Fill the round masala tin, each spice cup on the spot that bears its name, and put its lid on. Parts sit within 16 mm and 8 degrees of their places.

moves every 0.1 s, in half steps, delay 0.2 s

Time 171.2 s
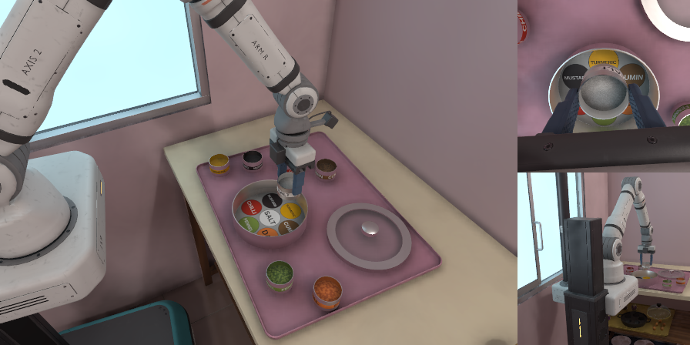C543 R514644392500600500547500411056e457515373

R487514495500498502500
R496506499
hold
hold
R500514500
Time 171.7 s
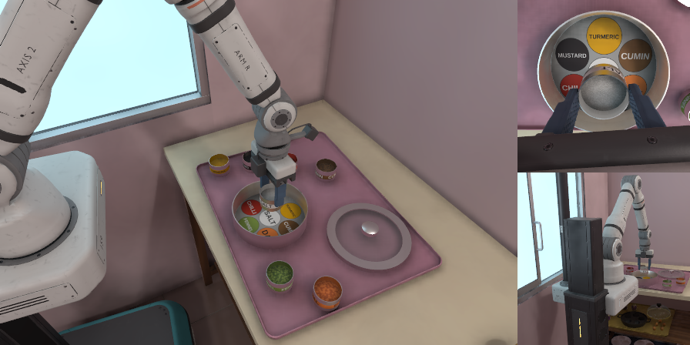C543 R506649389500600500548500412056e456514372

R498530498
R496544497
R496544497
R496540499
R498534500
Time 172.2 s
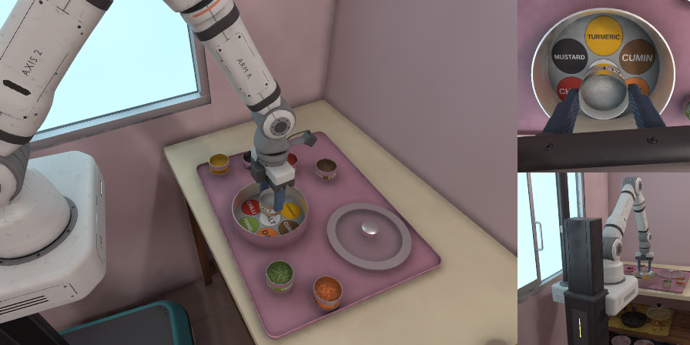C543 R505654389500600500548500412056e459517373

R500522500
R500512500
R500504500
hold
hold
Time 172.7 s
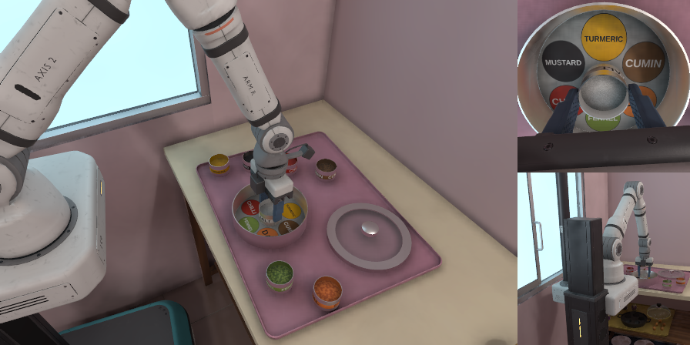C543 R505662388500600500548500412056e463522374

R500502500500500500510
R500502500500500500504
hold
hold
hold
hold
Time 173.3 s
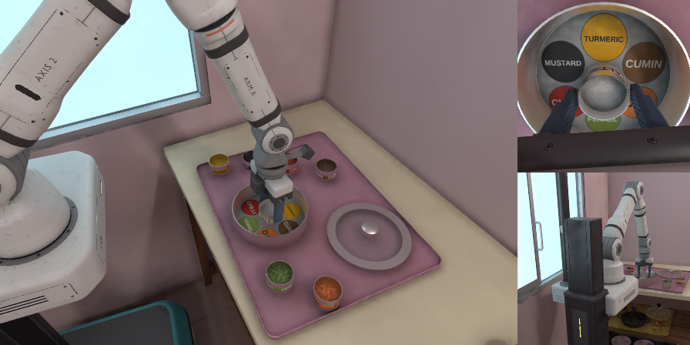C543 R505662388500600500548500412060e464522374

R500478500
R499458496
R502446472
R503448444
R507460414
R507476395500500500513
